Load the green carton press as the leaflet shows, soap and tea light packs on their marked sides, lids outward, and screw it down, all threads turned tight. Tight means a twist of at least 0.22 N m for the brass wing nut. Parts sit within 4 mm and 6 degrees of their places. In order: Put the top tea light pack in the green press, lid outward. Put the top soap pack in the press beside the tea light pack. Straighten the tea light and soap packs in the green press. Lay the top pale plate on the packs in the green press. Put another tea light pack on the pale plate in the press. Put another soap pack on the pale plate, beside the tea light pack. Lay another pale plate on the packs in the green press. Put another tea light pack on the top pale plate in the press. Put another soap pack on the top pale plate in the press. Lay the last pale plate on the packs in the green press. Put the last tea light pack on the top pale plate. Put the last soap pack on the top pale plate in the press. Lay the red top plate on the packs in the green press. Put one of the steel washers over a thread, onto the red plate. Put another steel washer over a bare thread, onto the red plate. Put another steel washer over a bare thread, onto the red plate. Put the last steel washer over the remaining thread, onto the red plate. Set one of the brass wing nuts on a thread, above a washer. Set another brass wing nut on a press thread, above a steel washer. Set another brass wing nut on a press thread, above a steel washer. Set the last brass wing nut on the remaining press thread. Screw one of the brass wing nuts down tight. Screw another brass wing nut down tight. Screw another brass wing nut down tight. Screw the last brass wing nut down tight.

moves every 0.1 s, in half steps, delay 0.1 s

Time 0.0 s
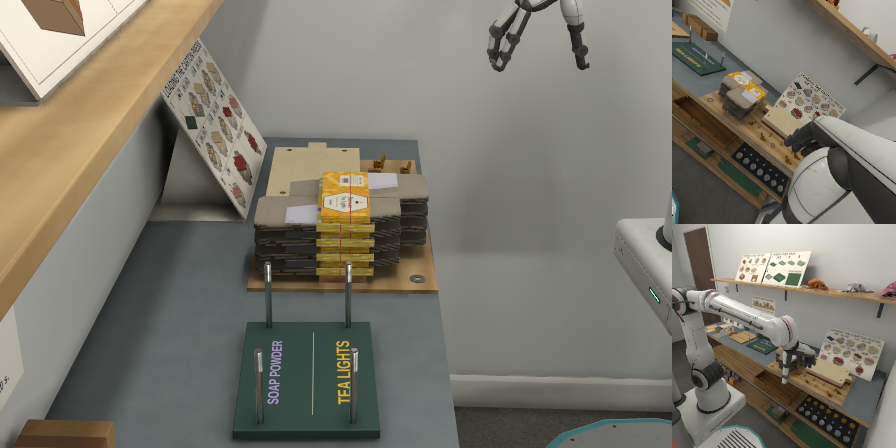C525 R601616690501600500400501495136t521485675i530648677m506649678r482650673l460647646e660536599

hold
Rt500498500i500503499m500501500
Rt500488495i500514493m500508495r500504498l500501499
Rt499477488i500523486m500521486r500508494l499508495
Rt499470480i500531474m500533477r500526481l499516489
Rt502475479m500526477r500531477l497526478
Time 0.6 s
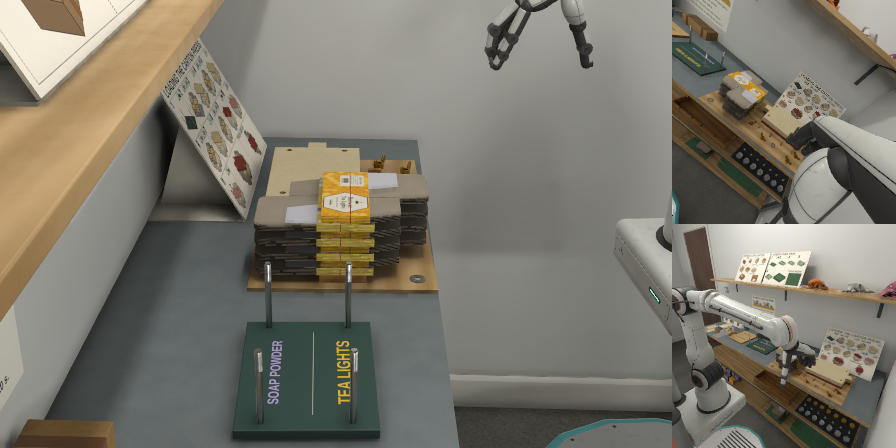C525 R601616690501600500400501495136t521467667i530666668m506664668r482656668l460650644e660536599

Rt500486487i500512487r500525478l497524476
Rt501492492i500505494m500504493r500511488
Rt499498497i500502497
Rt500499498l498505494
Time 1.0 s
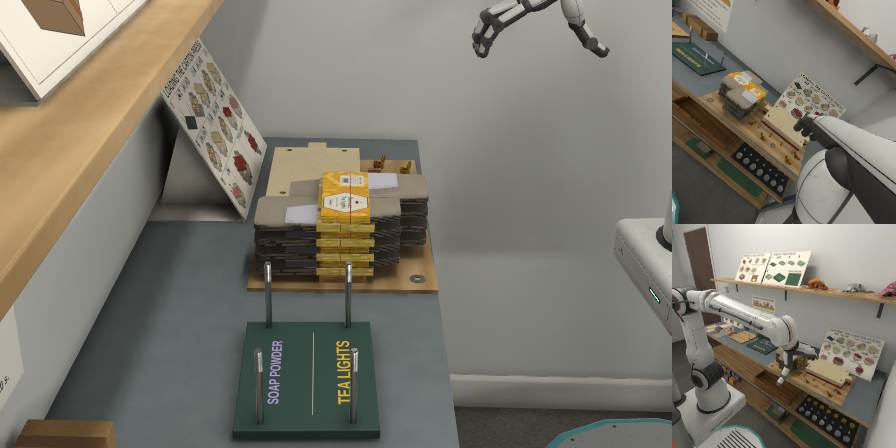C525 R601616690501600500400501495136t522448651i530684649m505685649r482686644l457676621e660536599

hold
Rl499503496 B505503498
B516509493
B529516487
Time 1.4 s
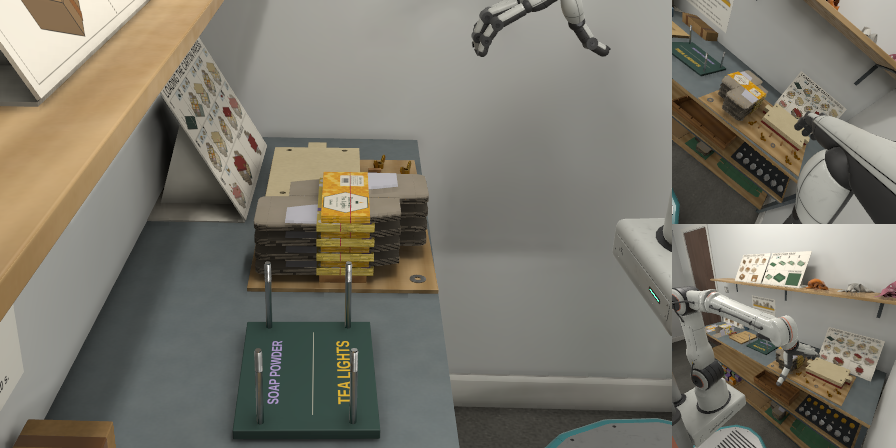C525 R601616690501600500400501495136t521447649i530685648m505685648r482686643l456680616e660536598

B537519484
B536519484
B526514488
B513507494
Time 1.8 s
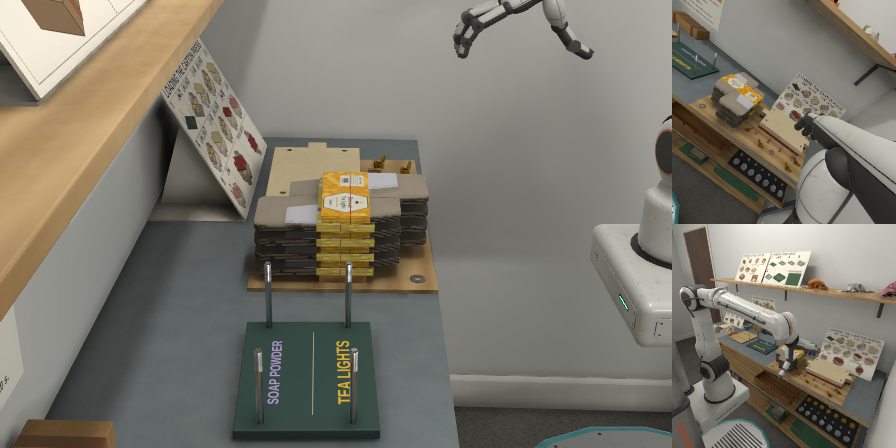C525 R589616684501600500400501500136t521447649i530685648m505685648r482686643l456680615e643536589

hold
hold
hold
hold
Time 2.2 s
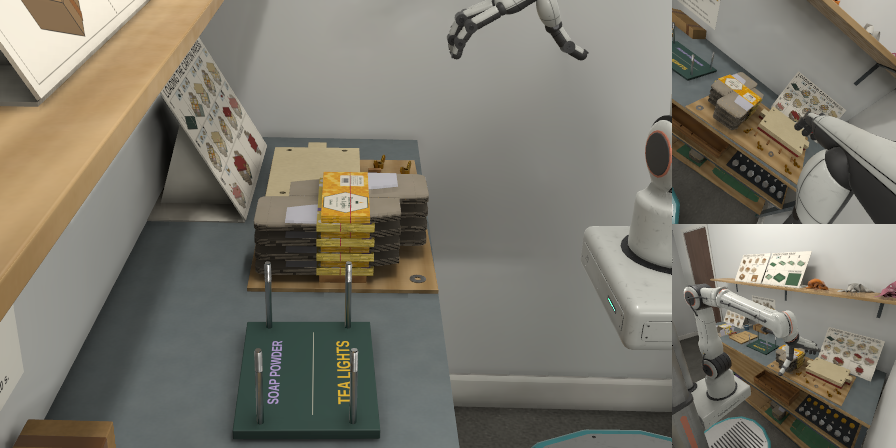C525 R588616684501600500400501500136t521447649i530685648m505685648r482686643l456680615e643536589

R481496480t500502501i500497503m500498502r500498503l501498503
R459492461498500500500t500509506i500491509m500492509r500492508l503493509
R440486443498500500500t500510510i500488512m500488512r500488512l504489513
R431484433497500503500t500513512i500488512m500488512r500487512l503489512
